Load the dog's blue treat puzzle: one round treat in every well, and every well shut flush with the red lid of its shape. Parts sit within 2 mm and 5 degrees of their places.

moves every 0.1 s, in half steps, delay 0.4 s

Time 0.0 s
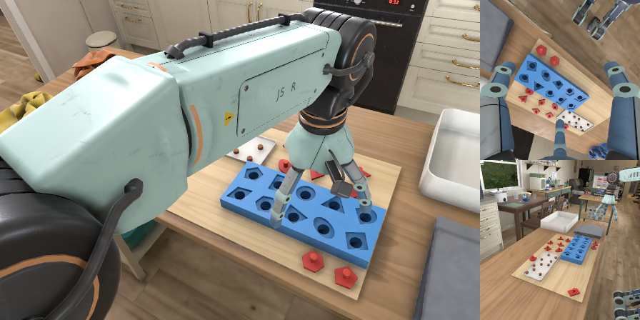C545 R524606337500600501407500537142t500418647i571541647m429541647e468534270

hold
B501502499
B505506497
B511512495
B516518492
B521523490
B524527488
B527530487
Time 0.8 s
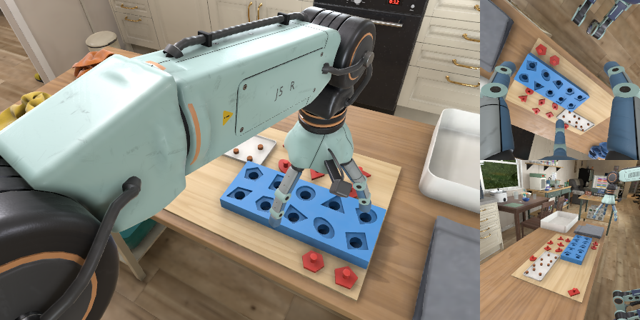C545 R523606338500600501407499538142t500418647i571541647m429541647e467534271

B530533485
B531534485
B531534485
B531535484
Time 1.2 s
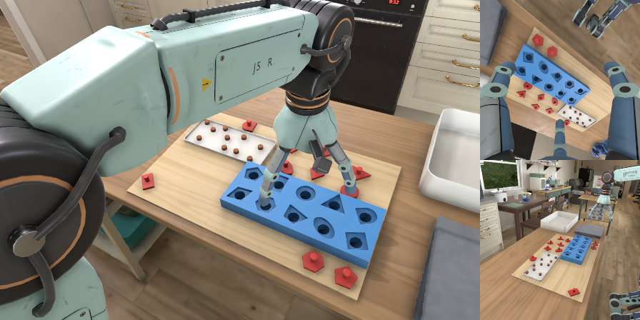C545 R520606349500600501409499541142t500418647i571541647m429541647e462534282

B529533485
B528530486
B525526488
B520522490
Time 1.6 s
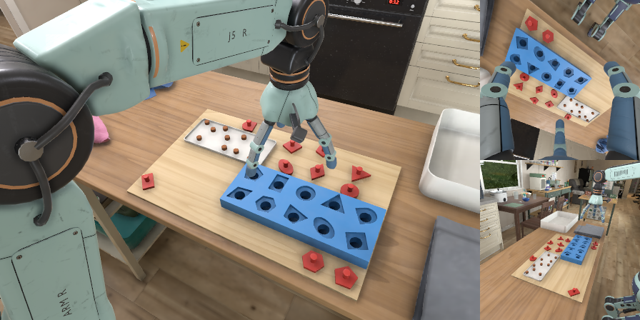C545 R515606364500600501411500545142t500418647i571541647m429541647e455534300

B515517493
B510512495
B505506497
hold
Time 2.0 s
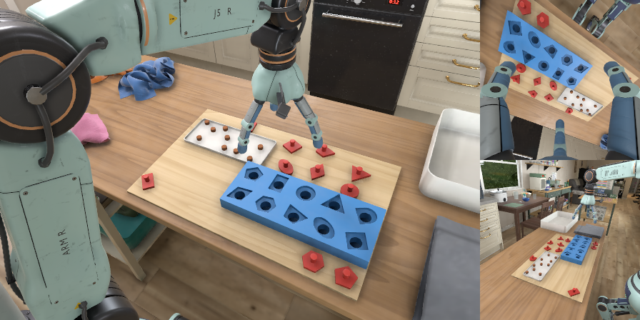C545 R512606378500600501413500549142t500418647i571541647m429541647e449534317

hold
hold
hold
R500502503t500501500i499500500m501500500
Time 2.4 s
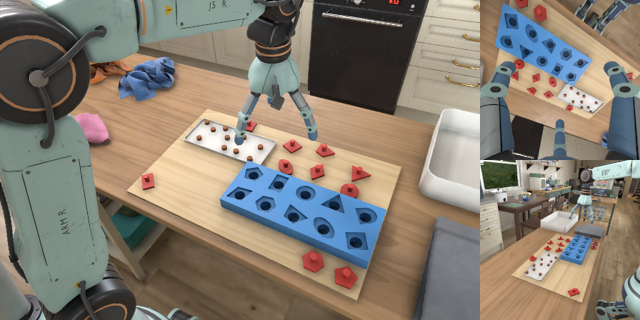C545 R511606382500600501413500550142t500418647i571541647m429541647e447534324

R499514511500504500500t500512500i490494500m510494500
R497528524500510500500
R495542539500514500500t500510499i491495499m509495499
R494554551500518500500t500507499i491495499m509495499
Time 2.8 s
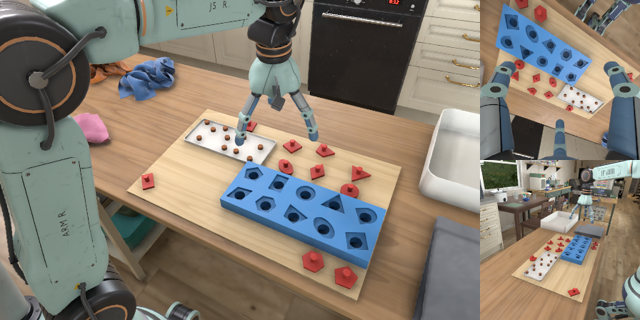C545 R511606382500600501413500550142t500418647i571541647m429541647e447534323

R492562558500522500500t500506500i490495500m510495500
R492564558501526499500t500505500i490494500m510494500
R492564558501526499500t500506500i489494500m511494500
R491562556500526500500t500507500i490494500m510494500
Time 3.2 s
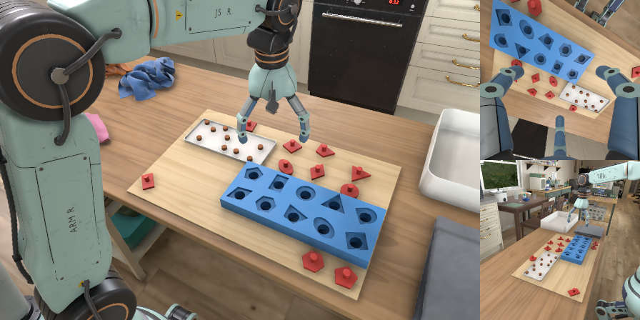C545 R510613389500600501418500557120t500432647i559534647m441534647e449535326

R492562558501526501500t500508500i490494500m510494500
R492564558503526500500t500509500i490494500m510494500
R494564556501526499500t500509500i490494500m510494500
R494562556501526499500t500509500i490494500m510494500
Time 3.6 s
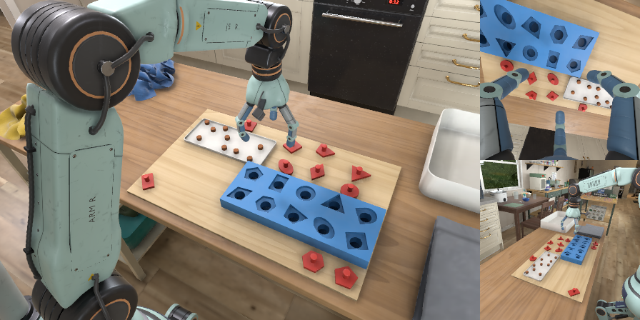C545 R509627401500600500430500571095t500439646i546527647m454527647e455539335

R492562558501524499500t500512500i490494500m510494500
R492564558501524499500t500512500i489494500m511494500
R491562556503524500500t500512500i490494500m510494500
R493560555503524500500t500512500i495497500m505497500
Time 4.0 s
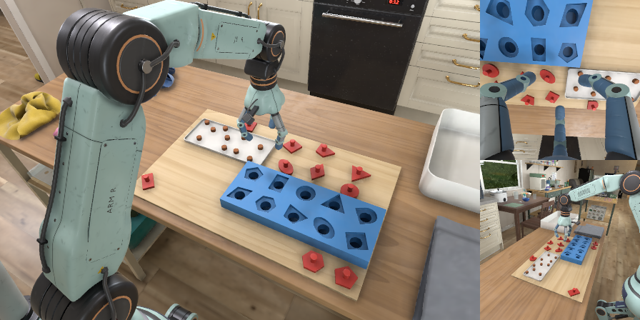C545 R507641414500600500446500584070t500451646i534520647m466520647e460546345

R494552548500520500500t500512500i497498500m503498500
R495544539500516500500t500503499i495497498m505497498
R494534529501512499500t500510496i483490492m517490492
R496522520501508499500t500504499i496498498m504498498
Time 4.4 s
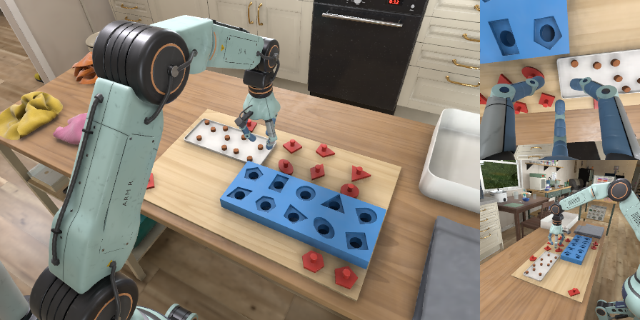C545 R505655426500600501462500593041t500466647i522513647m478513647e464555356

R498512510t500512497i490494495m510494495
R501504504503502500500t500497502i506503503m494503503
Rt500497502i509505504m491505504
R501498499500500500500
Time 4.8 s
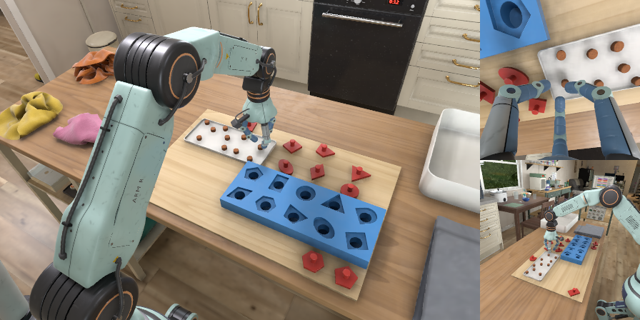C545 R504664434501600500473500596017t500477644i512507643m488507643e466563364

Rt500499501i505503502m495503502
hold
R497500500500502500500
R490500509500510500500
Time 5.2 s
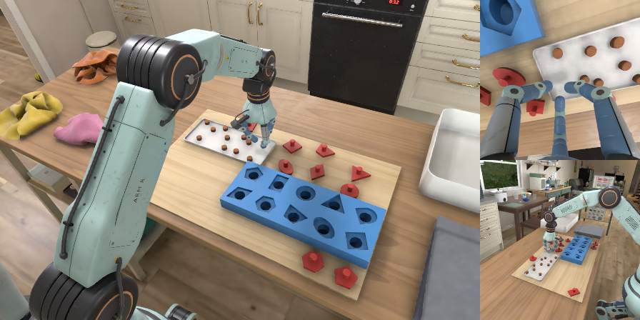C545 R504665435500600501474499597025t500477646i517509645m483509645e467564365

R478500520500520500500
R464500532500530500500
R457500539500538500500
R458500537500540500500
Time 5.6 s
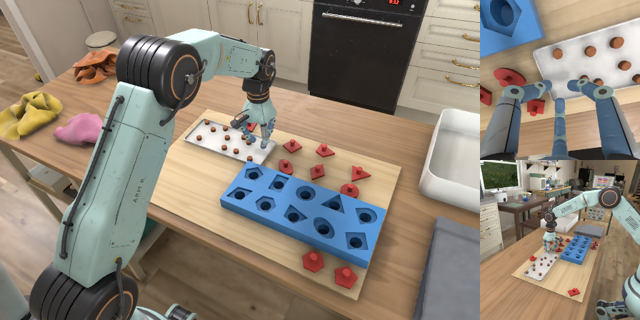C545 R504665435501600501476499597029t500477646i520511646m480511646e466564365

R464500529501536501500
R473500524501528501500
R481500517500518500500
R490500509500508500500
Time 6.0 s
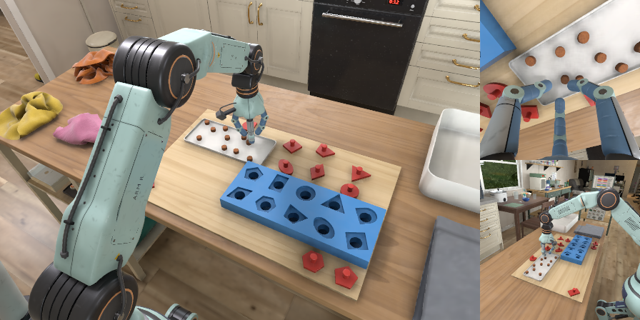C545 R496665442501600500500500600029t500477646i520511646m480511646e464566369

hold
hold
hold
hold
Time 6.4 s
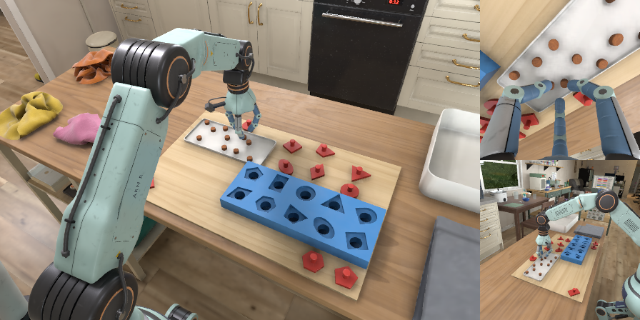C545 R490665447500600501518499598029t500477646i520511646m480511646e461568371

R500518500
R500534500
R500534500
R500524500
R500512500
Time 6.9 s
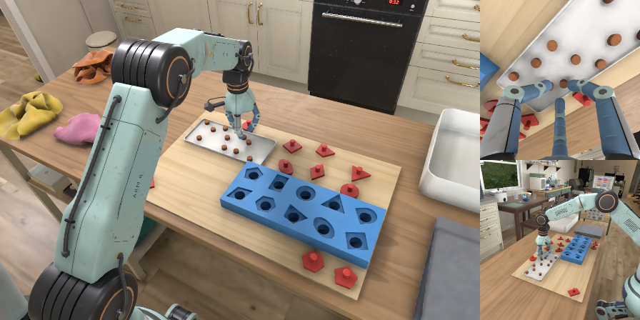C545 R490665447500600501518499598029t500477646i520511646m480511646e461568372

hold
hold
R500500500t500505500i496498500m504498500
R500502500
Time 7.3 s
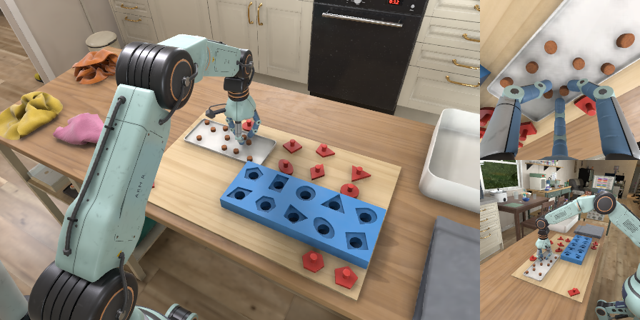C545 R490671447500600500518500598029t500477646i520511646m480511646e462570373

Rt500505500i496498500m504498500
Rt500501500i499500500m501500500
Rt500501500i499499500m501499500
R502498496t500502500i498499500m502499500
R509484486t500501500i499499500m501499500
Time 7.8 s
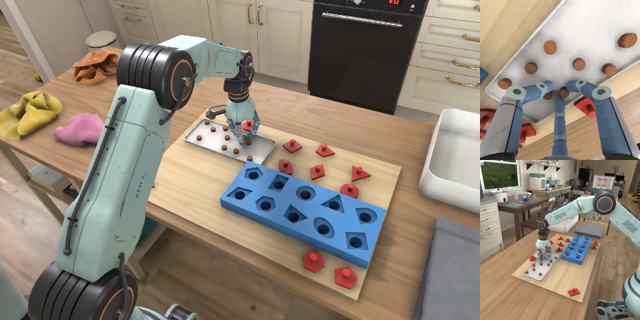C545 R490672447500600501518499598023t500480647i517510646m483510646e462570373

R517470471i499499499m501499499
R533466447
R547470426
R553474415499502501500i499500500m501500500
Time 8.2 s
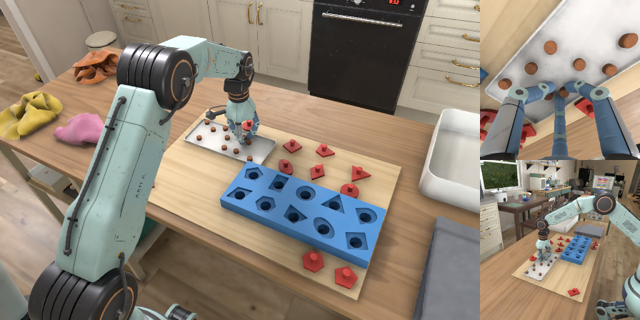C545 R490672447500600501518499598019t500483647i516509647m484509647e462570373

R556478413
R556482413497500500500
R556484413
R556486410497500500500
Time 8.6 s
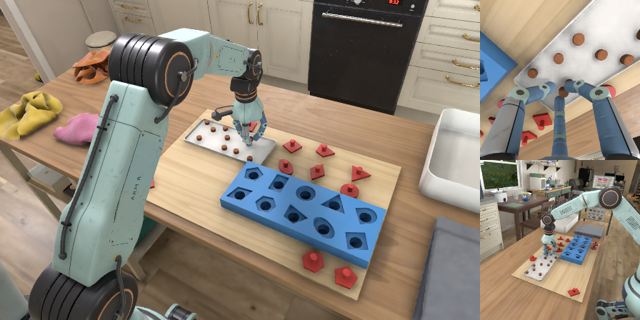C545 R497665436500600501518499598018t500483647i515508646m485508646e464562365

R556488410
R558492411497500500500
R558492411
R556494413497500500500
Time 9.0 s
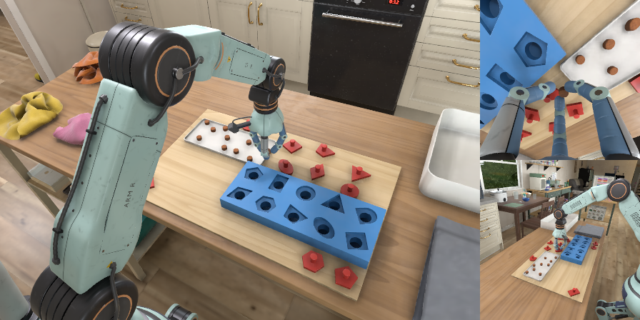C545 R510661417500600501519499598018t500483647i515508646m485508646e466554354

R558494411496500501500
R556498410
R556498413
R558500411496500498500
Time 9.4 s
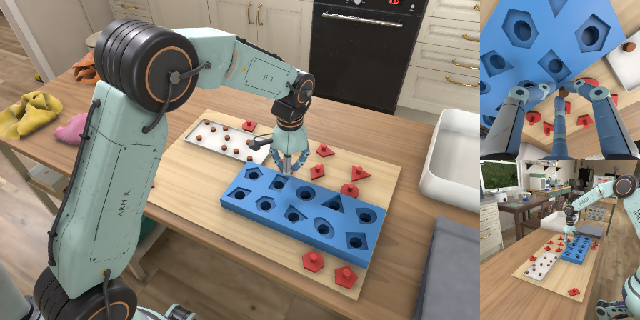C545 R522659397500600500519500598018t500483647i515508646m485508646e469550346

R558502411
R558506411
R555508414
R547512426
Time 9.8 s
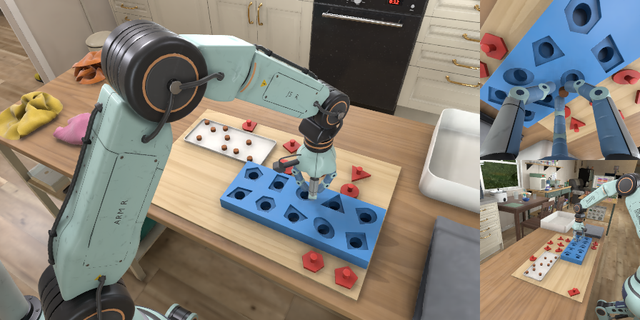C545 R535658377499600498519502598018t500483647i515508646m485508646e473549339

R537516440497500500500
R525520459
R516520475
R506512489
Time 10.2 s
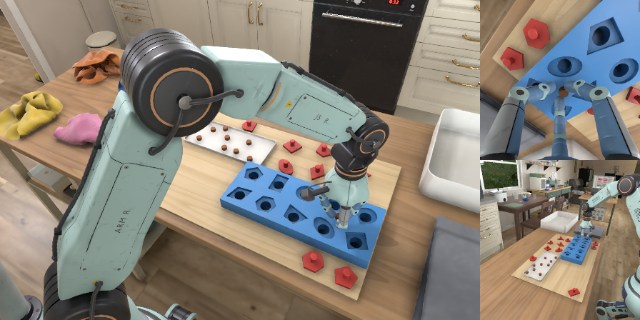C545 R548659358499600497519503598018t500483647i515508646m485508646e479550334

R503504497
hold
R500500500
hold
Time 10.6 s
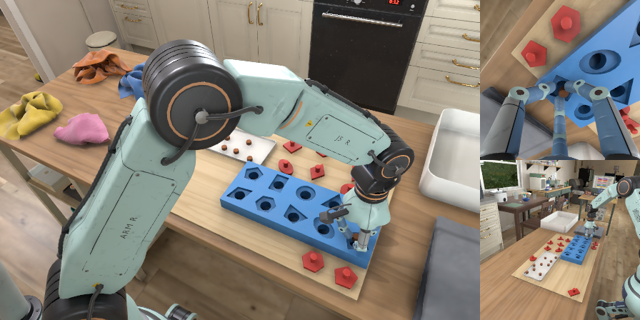C545 R554663348499600496519504598018t500483647i515508646m485508646e484552331

Rt500499500i500501500m500501500
Rt500496500i503502500m497502500
Rt500494500i504503500m496503500
Ri504503500
hold
R497498503m499501500
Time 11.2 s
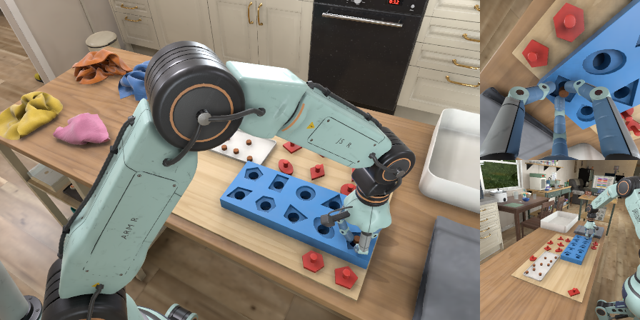C545 R554664347499600496519504598019t500482647i516508646m484509646e485552331

R488492516500498500500
R474484534500496500500
R456484558500494500500
R442488579500492500500
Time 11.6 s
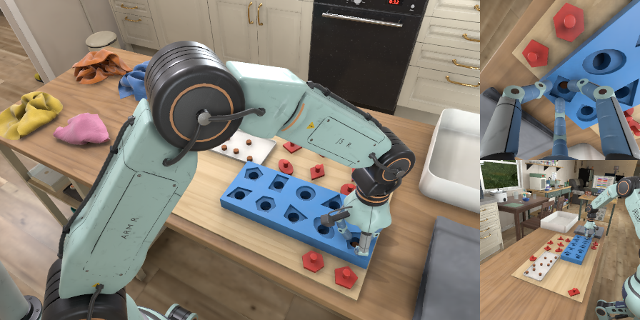C545 R554664347499600496519504598029t500477647i520511646m481511646e485552331

R434490588503490500500
R434494588503488500500
R434496588501488501500
R435498587501488501500
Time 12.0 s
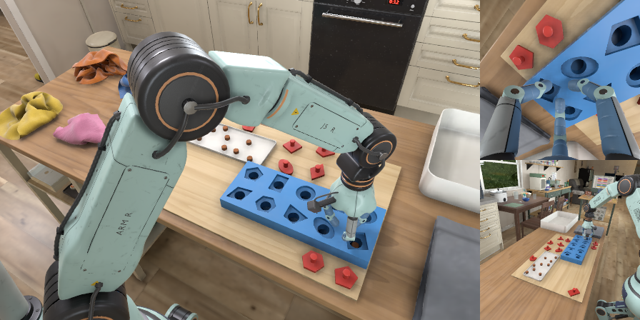C545 R547661357500600496515504599030t500477647i520512646m481511646e480550333

R434500588504488502500
R433500587504488502500
R434500588501488501500
R434502588501490501500
